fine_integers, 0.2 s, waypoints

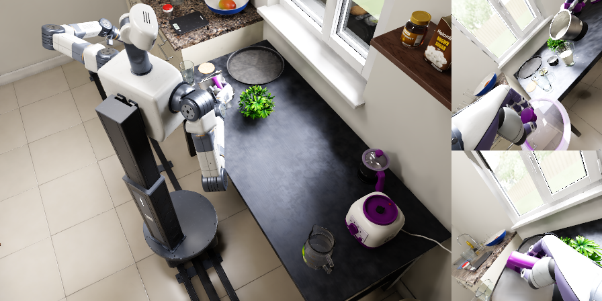R 438 -37 1057, 45 83 -34, 89 -44 9, 0, tips 15 39 122, 21 53 124, 5 45 120, -11 47 118, -27 48 107. L 440 508 1028, 12 -10 -99, -72 67 -16, 12, tips 17 -27 123, 24 -58 128, 3 -49 124, -12 -47 122, -28 -49 109. Base. Camera -626 -893 2359, 47 37 -80, 57 -82 -5
43765,-3682,105667,-18341,-12193,-13668,0,1513,3940,12190,2063,5319,12421,462,4503,12007,-1136,4681,11791,-2701,4799,10718,44014,50797,102815,-12263,28104,-2180,1206,1677,-2651,12286,2358,-5837,12757,344,-4877,12444,-1223,-4672,12153,-2781,-4877,10939,0,0,0

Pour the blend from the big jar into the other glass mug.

43647,-3720,105927,-18279,-12161,-13736,0,2003,7227,10496,1848,2598,10913,489,4312,11880,-1339,5956,12462,-2644,4695,10713,43918,50795,102893,-12259,28095,-2185,0,2223,-6350,10779,1770,-2530,11156,453,-4208,12053,-1225,-4743,12160,-2773,-4874,10939,-2,-2,0
